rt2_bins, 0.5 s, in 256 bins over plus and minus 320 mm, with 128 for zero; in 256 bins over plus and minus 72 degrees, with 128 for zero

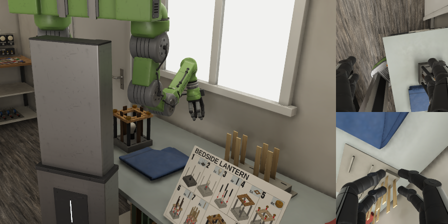R 490 -315 248, 0 -25 -97, 100 0 0, 21, tips 18 -18 146, 18 19 146, -18 18 146, -18 -19 146. L 470 422 341, 0 -1 -100, 75 -66 0, 126, tips 18 74 147, 18 -74 147, -18 -74 147, -18 74 147. Base. Camera -1037 -604 826, 90 26 -34, 29 -95 4

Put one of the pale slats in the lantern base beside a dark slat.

0 115 74 125 128 129 84 212 128 128 128 128 128 128 128 128 128 128 128 128 128 128 128 128 128 128 0 128 128 128 128 128 128 128 128 128 128 128 128 128 128 128
